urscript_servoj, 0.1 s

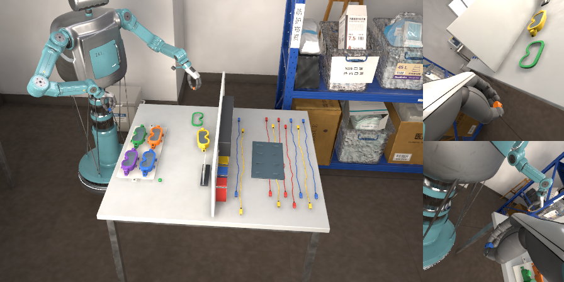R joints 54 60 -93 130 60 -39 -16, 259 -134 93, 0 0 -100, 7 100 0, 12, tips 16 33 124, 21 60 125, 4 60 125. L joints 19 40 -17 97 24 -66 31, 507 363 93, 0 1 -100, -98 -18 0, 13, tips 15 -31 124, 21 -59 125, 4 -59 125. Torso joints 388. Base. Camera 2046 -1513 1483, -48 64 -60, 80 60 1
servoj([0.9501, 1.0545, -1.6221, 2.2697, 1.0409, -0.6845, -0.2768]) # right
rq_move(222) # right
set_thumb([0.016, 0.033, 0.124]) # right
set_index([0.021, 0.060, 0.125]) # right
set_middle([0.004, 0.060, 0.125]) # right
servoj([0.3242, 0.6993, -0.2987, 1.7017, 0.4250, -1.1585, 0.5344]) # left
rq_move(222) # left
set_thumb([0.015, -0.031, 0.124]) # left
set_index([0.021, -0.059, 0.125]) # left
set_middle([0.004, -0.059, 0.125]) # left
set_torso([0.388])
set_base([0.000, 0.000, 0.0000])

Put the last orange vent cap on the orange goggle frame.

servoj([0.9495, 1.0499, -1.6207, 2.2714, 1.0340, -0.6896, -0.2682]) # right
rq_move(255) # right
set_thumb([0.016, 0.037, 0.123]) # right
set_index([0.021, 0.058, 0.125]) # right
set_middle([0.004, 0.059, 0.125]) # right
servoj([0.3233, 0.7011, -0.2971, 1.6984, 0.4290, -1.1552, 0.5319]) # left
rq_move(255) # left
set_thumb([0.015, -0.036, 0.123]) # left
set_index([0.021, -0.056, 0.124]) # left
set_middle([0.004, -0.057, 0.124]) # left
set_base([0.004, -0.036, 0.0318])
